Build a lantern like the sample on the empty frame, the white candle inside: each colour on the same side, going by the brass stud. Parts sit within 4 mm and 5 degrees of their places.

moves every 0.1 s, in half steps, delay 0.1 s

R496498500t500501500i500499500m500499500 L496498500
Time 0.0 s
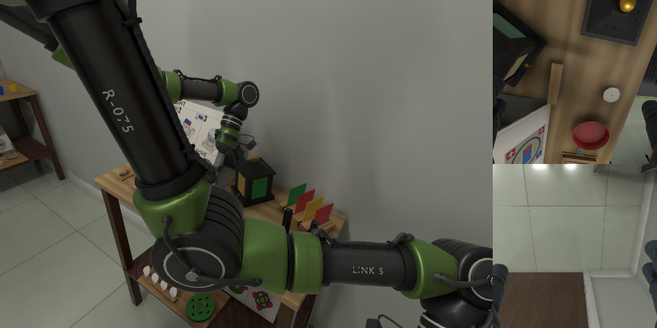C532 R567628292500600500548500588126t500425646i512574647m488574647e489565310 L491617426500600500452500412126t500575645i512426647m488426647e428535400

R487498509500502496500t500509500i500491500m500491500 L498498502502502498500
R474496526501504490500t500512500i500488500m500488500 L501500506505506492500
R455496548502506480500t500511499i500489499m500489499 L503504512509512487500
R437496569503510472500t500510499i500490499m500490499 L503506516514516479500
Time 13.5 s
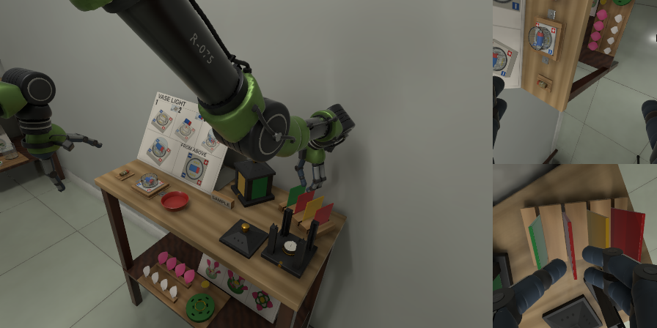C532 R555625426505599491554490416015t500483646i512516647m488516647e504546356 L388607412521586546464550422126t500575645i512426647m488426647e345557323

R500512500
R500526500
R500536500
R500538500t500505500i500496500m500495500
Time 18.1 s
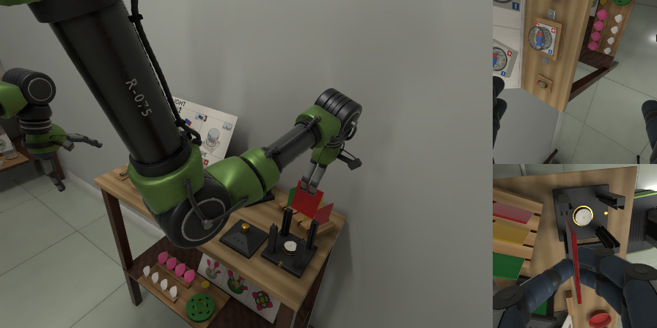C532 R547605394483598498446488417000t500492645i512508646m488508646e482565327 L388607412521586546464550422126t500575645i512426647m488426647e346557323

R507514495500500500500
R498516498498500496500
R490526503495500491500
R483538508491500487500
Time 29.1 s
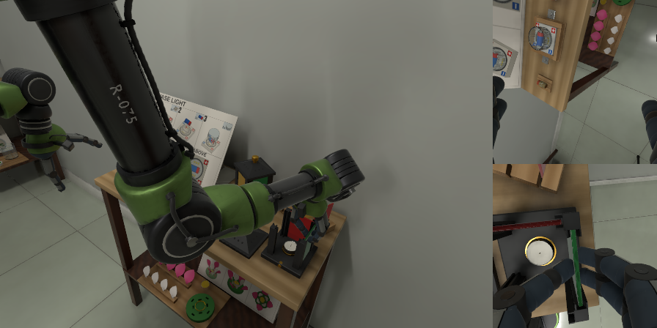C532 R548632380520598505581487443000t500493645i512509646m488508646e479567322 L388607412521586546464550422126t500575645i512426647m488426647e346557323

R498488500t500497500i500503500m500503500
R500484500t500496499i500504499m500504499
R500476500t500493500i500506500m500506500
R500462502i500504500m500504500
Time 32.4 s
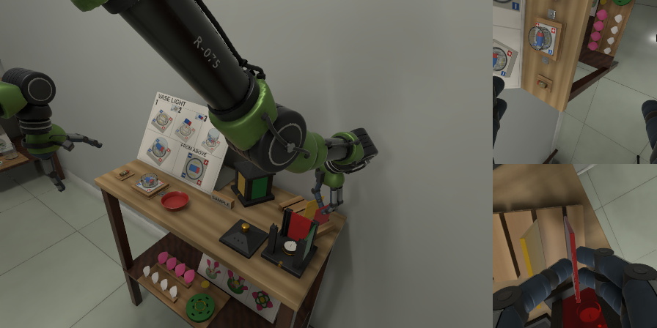C532 R566634410506599491555490417000t500490645i512508647m488508647e509547349 L388607412521586546464550422126t500575645i512426647m488426647e345557323

R498476498t500514493
R498454498
R496432498t500513494
R488406495502498500500
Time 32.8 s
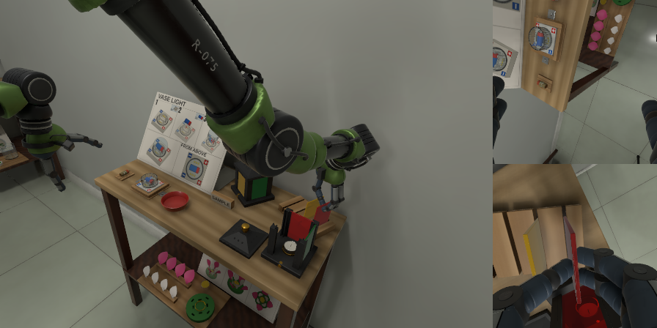C532 R566630410506599491555490417000t500492644i512508646m488508646e508548348 L388607412521586546464550422126t500575645i512426647m488426647e345557323

R475386488502494498500
R454380476502488496500
R431386463503480494500
R410402453503474494500
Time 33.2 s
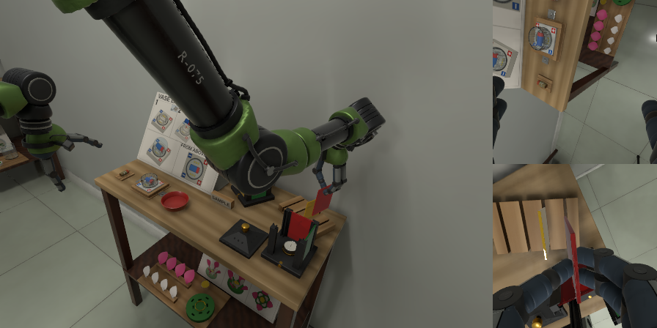C532 R561610407508599494559490420000t500492645i512508646m488508646e499556342 L388607412521586546464550422126t500575645i512426647m488426647e345557323

R393422446505470492500
R381446439505466492500
R374470434507464493500
R385494439505466492500
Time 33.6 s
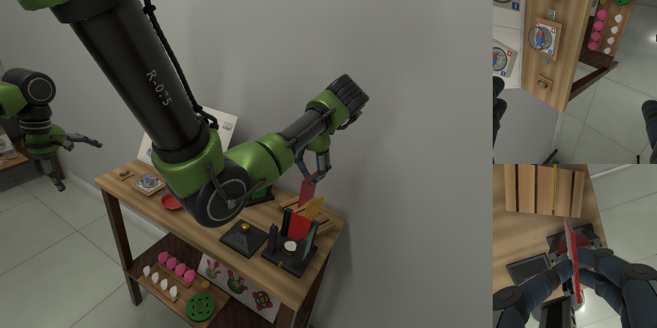C532 R545600399513599498571489430000t500492645i512508646m488507646e489562334 L388607412521586546464550422126t500575645i512426647m488426647e345557323

R406514451505472494500
R437524468502480496500
R463526483502488500500
R483520492
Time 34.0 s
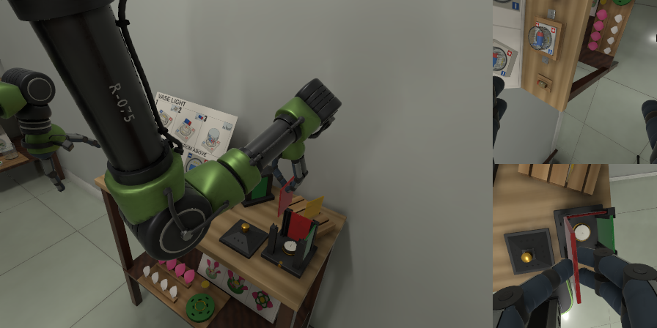C532 R530601391517598503580488441000t500492645i512508646m488507646e475567323 L388607412521586546464550422126t500575645i512426647m488426647e346557323

hold
hold
R498500498
hold
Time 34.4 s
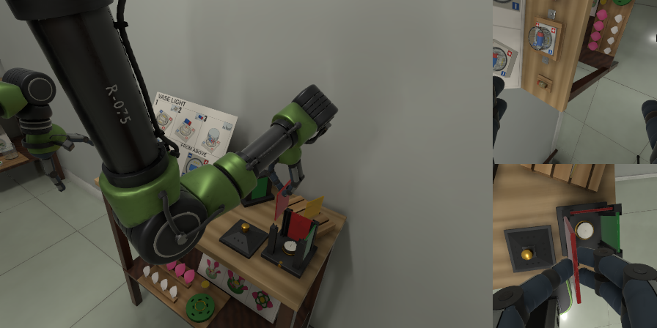C532 R529604391516599504581489443000t500492645i512508646m488507646e473567322 L388607412521586546464550422126t500575645i512426647m488426647e346557323

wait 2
R500508500498500498500
R498518498496498496500
R496520496
R493516491
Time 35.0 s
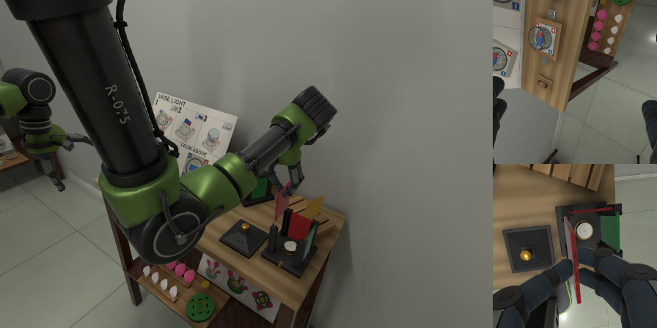C532 R529605391517599503581488443000t500492645i512508646m488507646e473567322 L388607412521586546464550422126t500575645i512426647m488426647e346557323

R495514491498500500500
R498516498498500504500
R503526506493500505500
R509540513489500509500
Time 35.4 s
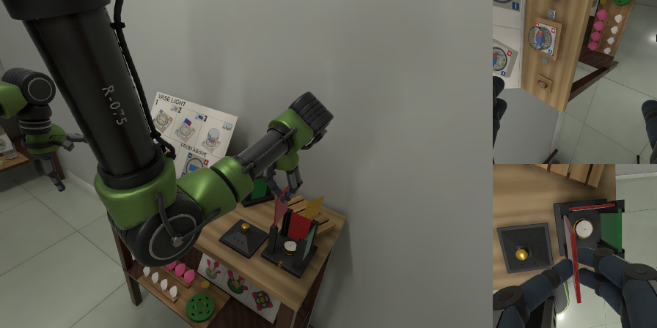C532 R529608390517599501582487444000t500492645i512508646m488508646e473567322 L388607412521586546464550422126t500575645i512426647m488426647e346557323

R509558515485500509500
R509570513487500509500
R505576507491500507500
R502576502496500504500
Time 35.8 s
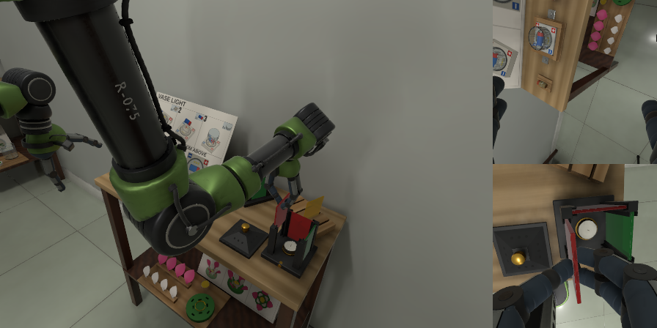C532 R530617392512599494582487445000t500492645i512508646m488508646e476567325 L388607412521586546464550422126t500575645i512426647m488426647e346557323

R498564498t500512495i500489495m500489495
R498550498
R498534500
R498522500
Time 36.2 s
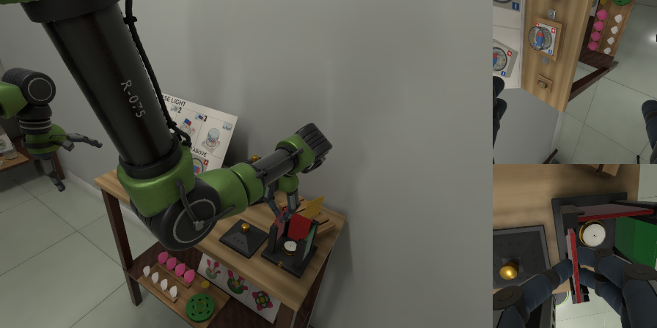C532 R531628392510599492582487445000t500492645i512508646m488507646e478566327 L388607412521586546464550422126t500575645i512426647m488426647e345557323

R498512500
hold
hold
hold
